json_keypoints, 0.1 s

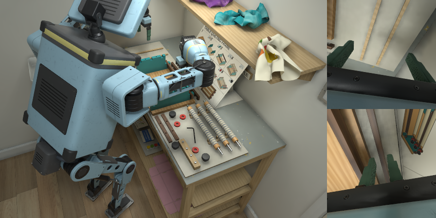R 591 -141 64, 0 0 -100, 90 -43 0, 24. L 624 216 171, 0 0 -100, 29 96 0, 110. Base. Camera -424 -800 992, 55 44 -71, 65 -76 3
{"right": {"points": [591.1, -140.5, 183.8, 570.9, -130.9, 63.8, 610.9, -150.1, 63.7]}, "left": {"points": [624.0, 215.9, 291.0, 643.1, 277.8, 171.0, 604.9, 153.9, 171.0]}, "base": [0.0, 0.0, 0.000]}

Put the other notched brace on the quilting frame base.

{"right": {"points": [590.6, -140.5, 177.7, 570.9, -130.9, 57.7, 610.9, -150.1, 57.8]}, "left": {"points": [623.8, 215.9, 291.2, 643.0, 277.8, 171.2, 604.8, 153.9, 171.2]}, "base": [-0.1, 0.2, 0.000]}
